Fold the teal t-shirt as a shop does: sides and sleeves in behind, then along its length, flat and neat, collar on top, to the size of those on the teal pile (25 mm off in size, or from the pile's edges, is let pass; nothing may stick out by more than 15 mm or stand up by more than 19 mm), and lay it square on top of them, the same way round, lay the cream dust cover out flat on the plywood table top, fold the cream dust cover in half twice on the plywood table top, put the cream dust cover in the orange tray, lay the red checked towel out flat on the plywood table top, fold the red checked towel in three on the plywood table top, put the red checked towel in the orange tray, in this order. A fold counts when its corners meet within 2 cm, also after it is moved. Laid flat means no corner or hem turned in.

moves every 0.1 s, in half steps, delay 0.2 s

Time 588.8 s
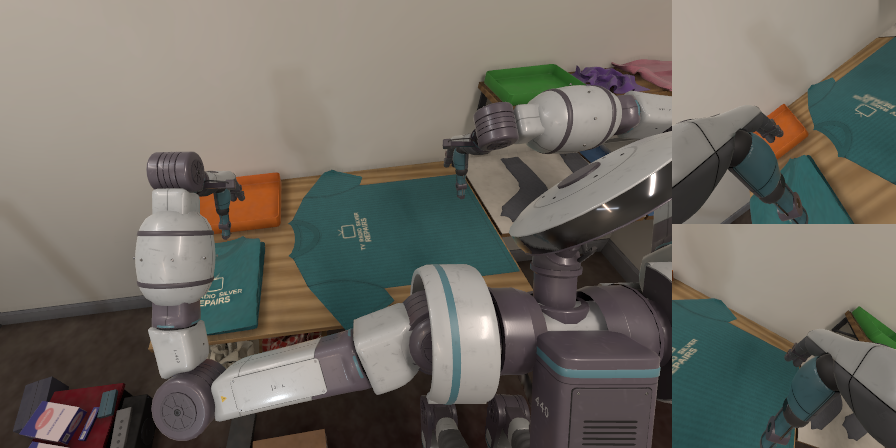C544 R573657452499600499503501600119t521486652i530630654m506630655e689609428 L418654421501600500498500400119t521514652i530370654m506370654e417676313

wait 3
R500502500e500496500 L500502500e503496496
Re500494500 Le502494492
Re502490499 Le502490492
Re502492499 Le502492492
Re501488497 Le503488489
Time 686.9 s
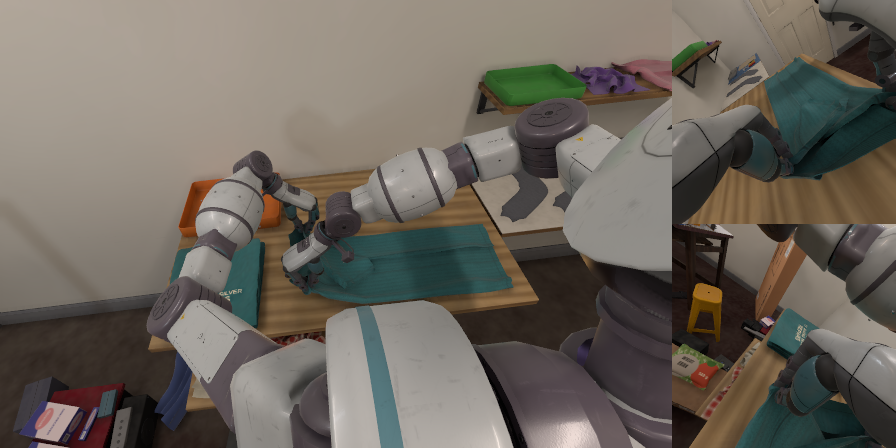C544 R463693391500600499400500491000t521543653i530561655m505561654e594594397 L460694446498600500400498491000t523450654i531432655m508435655e420641338

L499500498
hold
hold
R500500500
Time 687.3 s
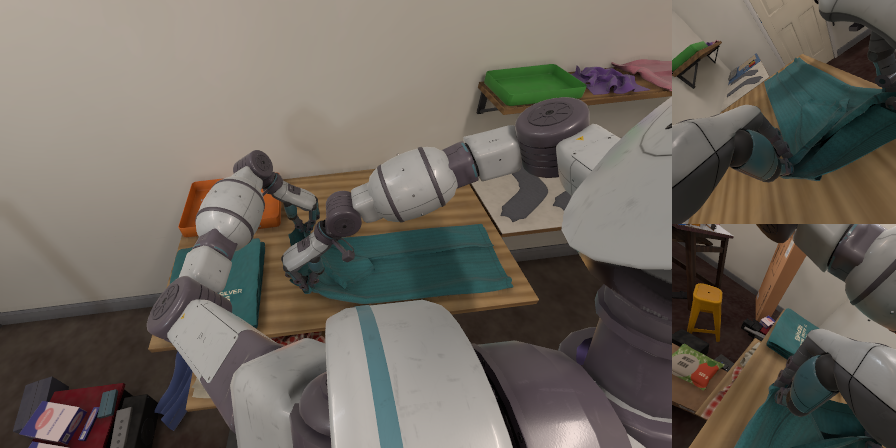C544 R463693392500600499400500491000t521543653i530561655m505561654e594594397 L460694446498600500400498491000t523450654i531432655m508435655e420641338

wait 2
R507496501 L505498502
R514492501 L514492501
R524484502 L524484502
R533480502 L533478502
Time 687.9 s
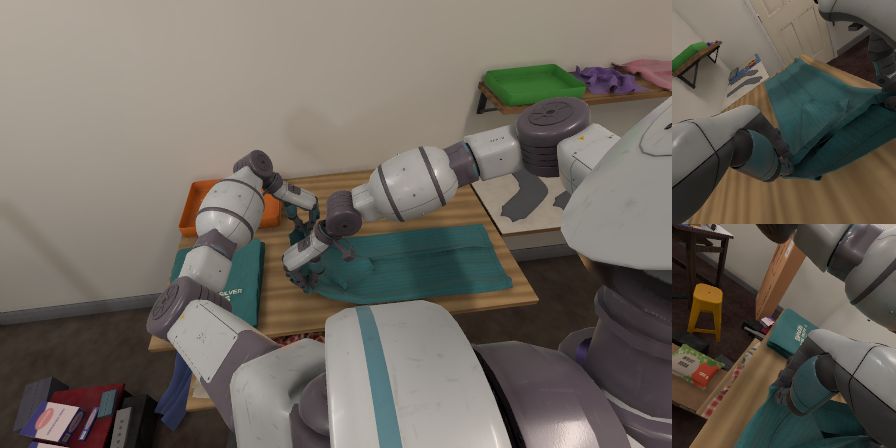C544 R464693392500600499400500491000t521543653i530561655m505561654e596593397 L461693446498600500400498491000t523450654i531432655m508435655e420641338

R540474503 L540474503500502500500
R545470502e545472502 L546470504
R548468503 L548468503
R548468503 L546468504e506490515
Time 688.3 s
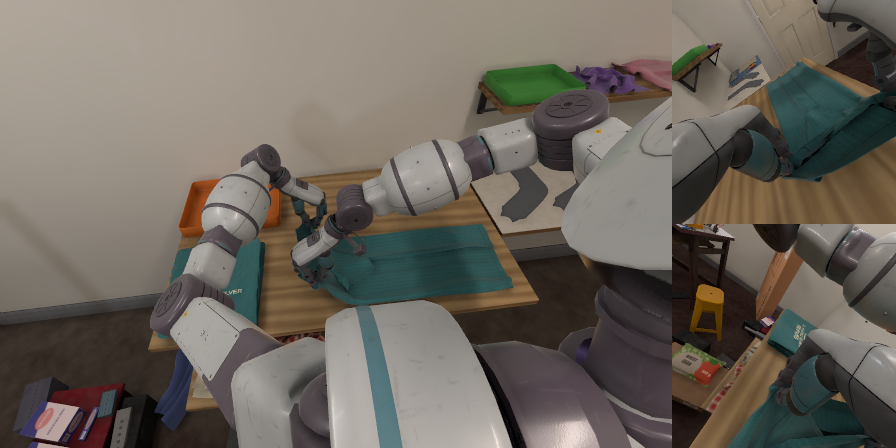C544 R472688392500600500400500491000t521543653i530561655m505561654e604589398 L469688446498600500400498491000t523450654i531432655m508435655e422641340

R547470501 L545470502
R545466502 L546468504499500498500
R546466504 L546466504
R545468502e545470495 L546466504
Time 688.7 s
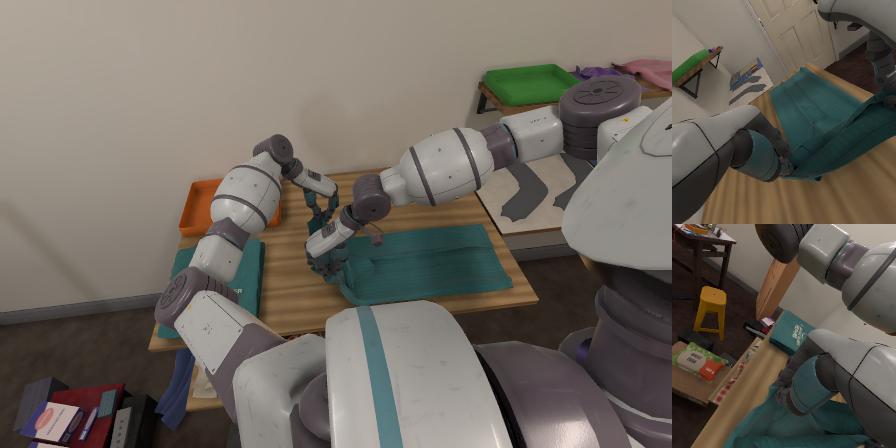C544 R482681393500600500400500491000t521543653i530561655m505561654e614584397 L478682447498600500400498491000t523450654i531432655m508435655e423640343

R546466504e543468494 L545466502
R543464503e546470492 L543466503
R542464502e545478491 L543464503
R541462504502500499500e545476491 L543460503
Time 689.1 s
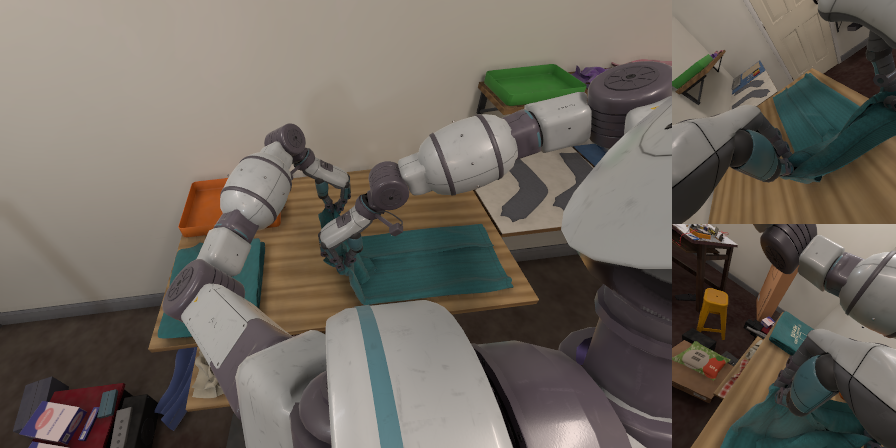C544 R491674394500600500400500491000t521543653i530561655m505561654e624579396 L487675448498600499400498492000t523450654i531432655m508435655e426638347

R543460503 L542460502
R542462502 L540462503
R540456503 L540456505
R540458503 L541458504
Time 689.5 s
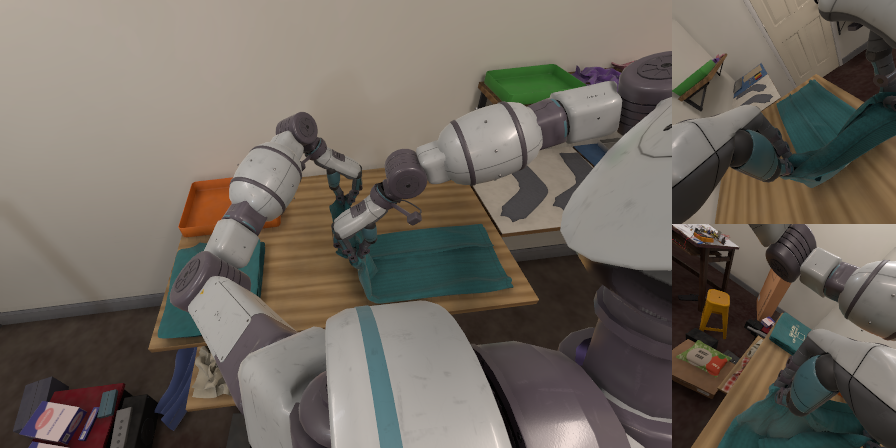C544 R500666395500600501400500491000t521543653i530561655m505561654e633574394 L496667448498600499400498492000t523450654i531432655m508435655e429637351

R540460503 L542462502
R541462504e543478483 L541460504
R541464504e545478482 L541462504
R541466504e542482481 L545466502
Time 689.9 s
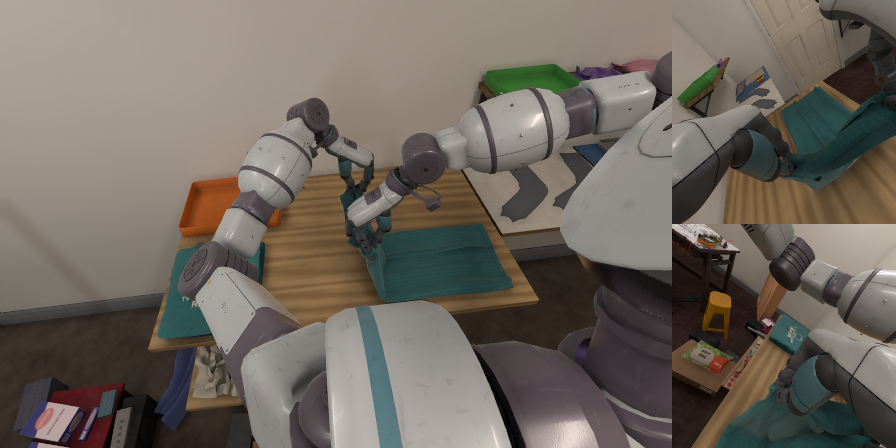C544 R508658395500600501400500491000t521543653i530561655m505561654e643570391 L504658449498600499400498491000t523450654i531432655m508435655e433634355

R545470502e547490481 L545472502
R548472503498500501500e552492478 L549472505
R550476504 L551476506501500502500
R553476505497500504500 L553476505
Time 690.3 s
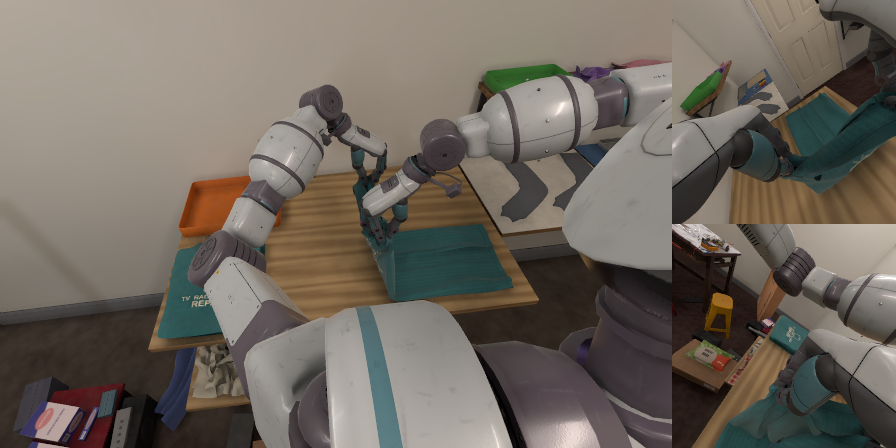C544 R517651396499600501400499491000t521543653i530561655m505561654e653568387 L513652450498600499400498492000t523450654i531432655m508435655e437632360

R556476505498500505500 L556474505499500503500
R558482504498502505500 L555482504499500503500
R555486504500500504500e557506466 L556486505500502504500
R553494505500500504500e550508467 L555494504
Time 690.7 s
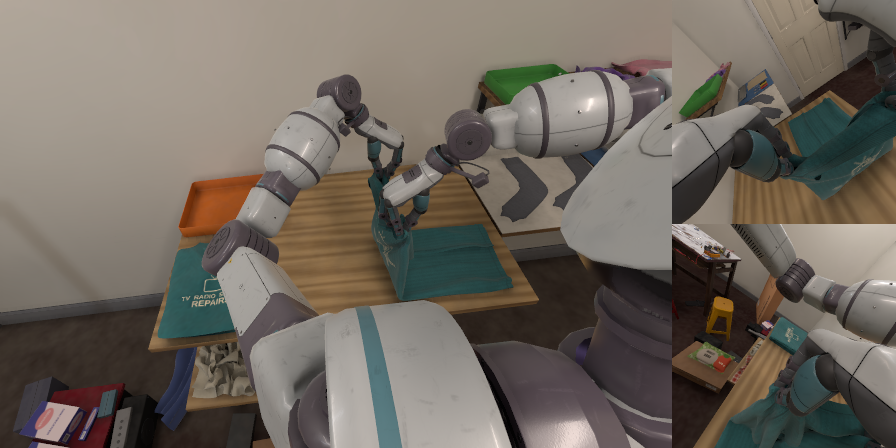C544 R528647397496600500400496492000t521543653i530561655m505561654e665570380 L524647451496600499400496491000t523450654i531432655m508435655e444630365

R550504504498500505500e552516466 L553502505500500504500
R552516503498500505500 L550516504
R552522503498500505500 L553522505500500504500
R551530506499500507500 L550530504500500504500
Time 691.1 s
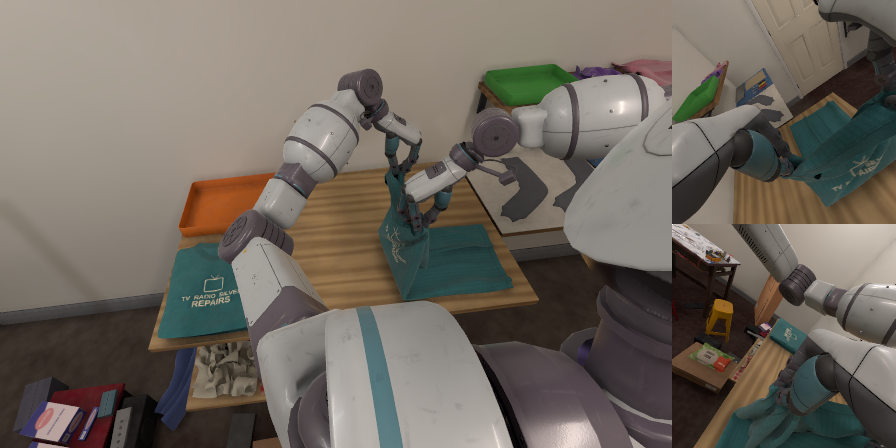C544 R539647398492600500401492492000t521543653i530561655m505561654e676573373 L535648452493600499401493492000t523450654i531432655m508435655e451629369

R550534504499500507500 L550534504500500504500
R550536504499500507500 L549534505500500504500
R548534503499500507500e539530464 L548532503500500504500e533502514
R546534504498500508500e538528465 L546532504500500504500e530500513
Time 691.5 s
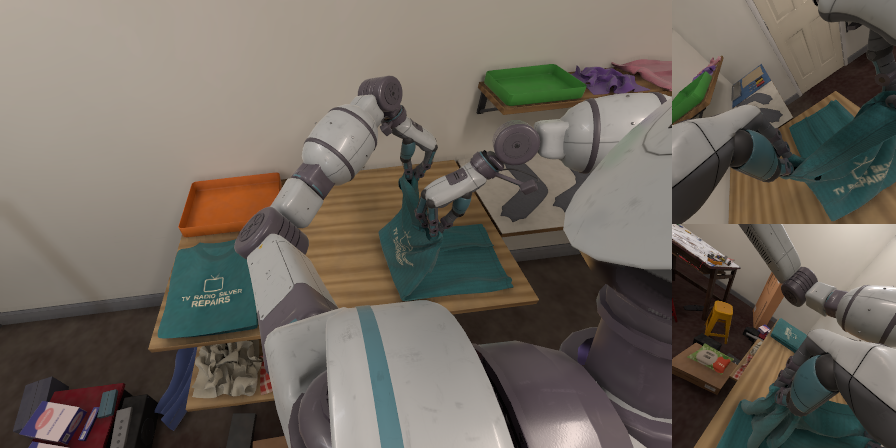C544 R549654399487599499401487492000t521543653i530561655m505561654e686581366 L545654453490600499401490492000t523450654i531432655m508435655e459630372

R546534504499500507500 L546534504501500506500
R546536504499500507500 L546536504501500506500
R545536502499500507500 L545538502500500504500
R543538503498500508500 L543538503500500504500
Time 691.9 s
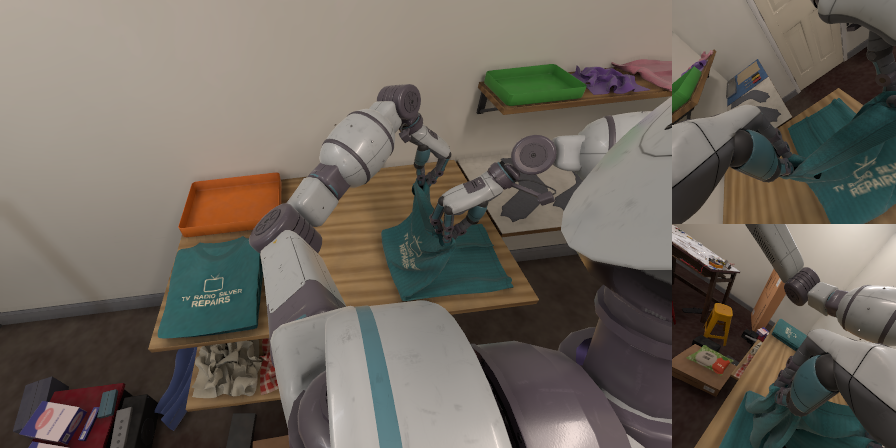C544 R558661400481598499402481492000t521543653i530561655m505561654e693587358 L554661454486599499401486492000t523450654i531432655m508435655e466631374

R543540503499500507500 L543538503500500504500
R543540503499500507500 L541538504500500504500
R542540502499500507500 L543538503498500505500
R543540503499500510500e521524468 L542540502499500507500
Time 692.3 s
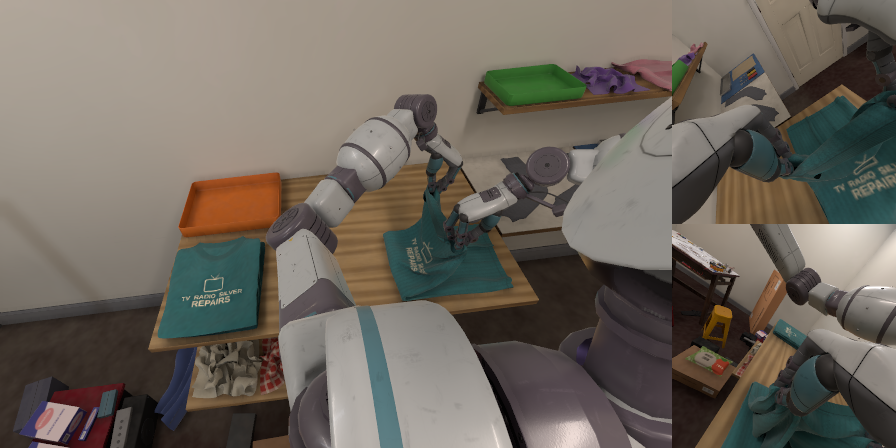C544 R567668400476597498403476492000t521544653i530561655m505561654e699594351 L563669455483598498402483492000t523450654i531432655m508435655e474632375

R542540506500500509500 L543540503
R543540503499500507500 L541540504500500504500
R542540502498500508500 L541540504501500506500
R543538503499500510500 L543538503501500506500
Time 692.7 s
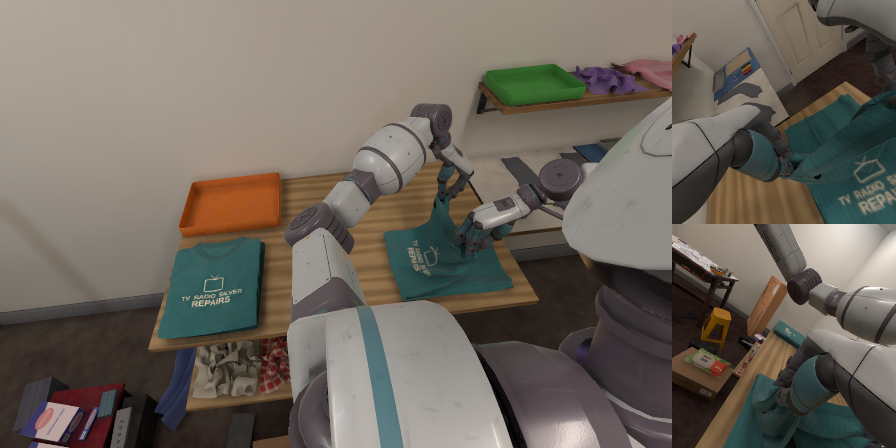C544 R575677401470595498405470492000t521544653i530561655m505561654e703599344 L571677455479598497403479492000t523450654i531432655m508435655e483634377

R543540503499500510500 L543538503501500506500
R541540504500500509500 L543540503499500507500
R541542504499500510500 L540540503499500507500
R540542503499500510500 L540540503501500506500e549492505
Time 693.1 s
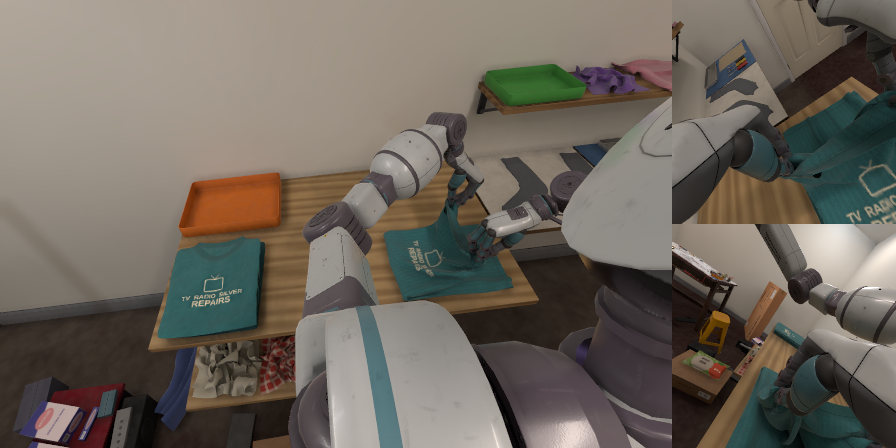C544 R584684402463593497407463492000t521544653i530561655m505561654e706605338 L580685456474597497404474492000t523450654i531432655m508435655e493634378

R540544503499500510500 L540542503501500506500e545484507
R540542503500500509500 L541540504501500506500e547476510
R540544503499500510500 L539542504499500507500e550476511
R539544504500500512500 L539542504499502507500e553474509
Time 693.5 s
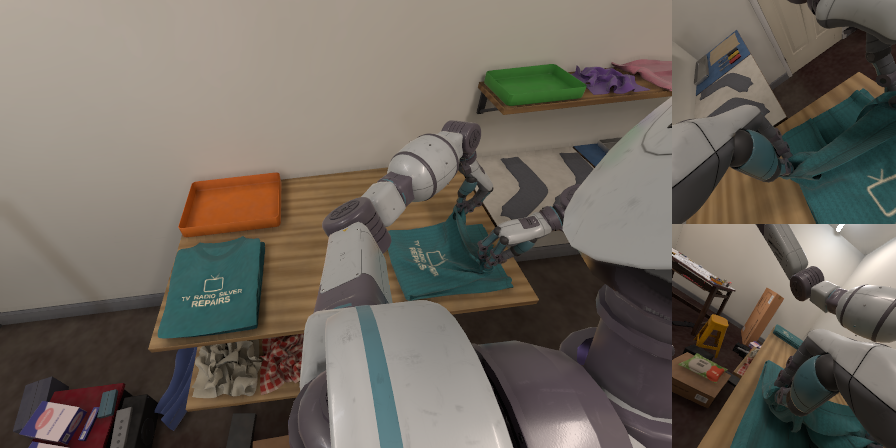C544 R592693403457590497410456492000t521544653i530562655m505561654e707609334 L588694457469595497405469492000t523450654i531432655m508435655e503631379

R536540503500500512500e499536482 L534538504499502507500e551474506
R529534502499500510500e498540480 L529534502501500506500e548476503
R522528502499500507500e496534484 L522526502e537482504
R514520501500500504500e497524490 L516518500501500502500e530486499
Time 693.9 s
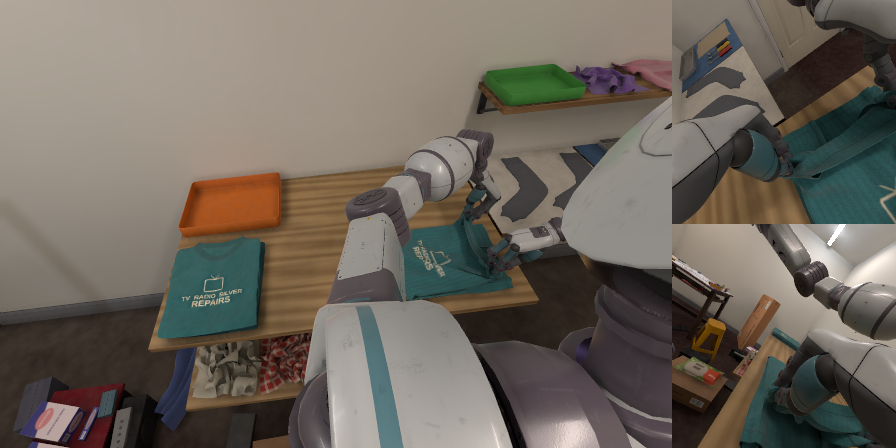C544 R599701403449586496414449493000t521544653i530562655m505561654e707616331 L595702457464593497407464493000t523450654i531432655m508435655e514626380

Le514496501
R502504499
L500500500500500500500
L500500500
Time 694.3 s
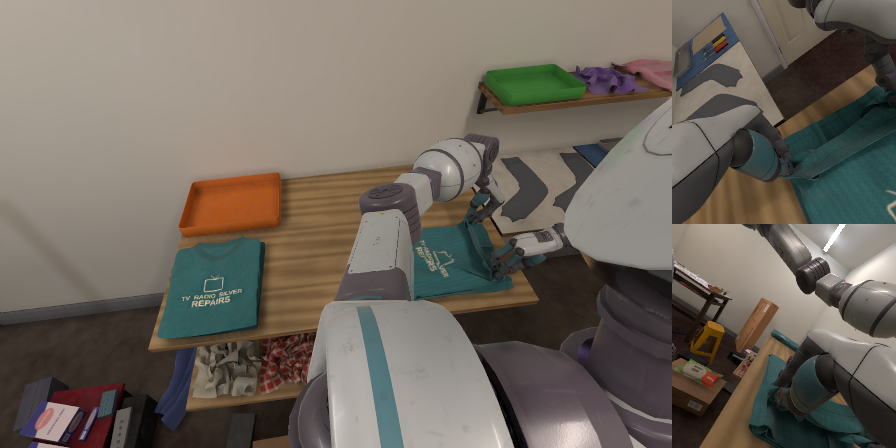C544 R601703403447585496415447493000t521544653i530562655m505561654e706619329 L597704457463593497407463492000t523450654i531432655m508435655e517624380

hold
hold
hold
hold
